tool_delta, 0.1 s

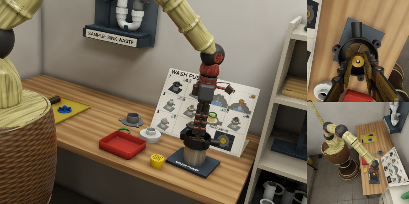R 226 513 1121, -1 100 0, -13 0 -99, 25. Base. Camera 666, 4 36 93, 99 -11 0

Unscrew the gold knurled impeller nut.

R502500500500501487497 B500500500
